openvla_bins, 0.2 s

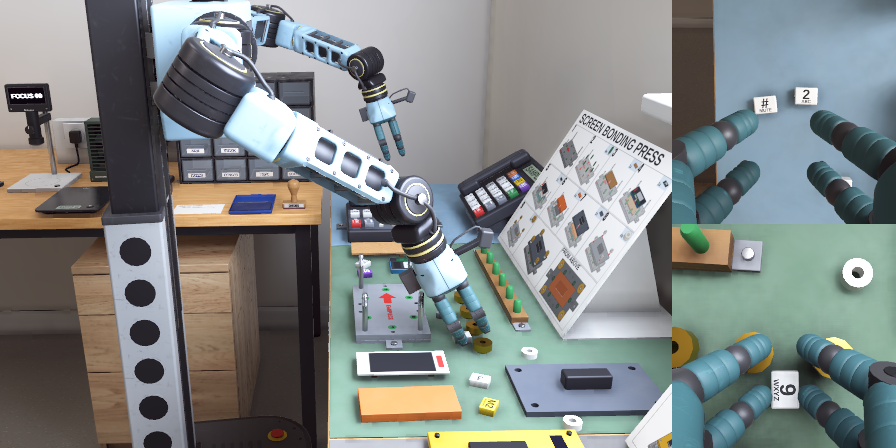R 194 148 1020, 48 82 32, 8 32 -94, 14, tips 19 -15 131, 19 15 131, -19 17 131, -19 -16 131. L 140 -180 1708, 32 89 31, 0 33 -94, 30, tips 19 23 131, 19 -23 131, -19 -24 131, -19 23 131. Base. Camera 501, -2 -94 -33

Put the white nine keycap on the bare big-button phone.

128 117 128 128 125 127 32 128 128 128 128 128 128 128 128 128 128 128 128 128 128 128 128 128 128 70 128 128 128 128 128 128 128 128 128 128 128 128 128 128 128
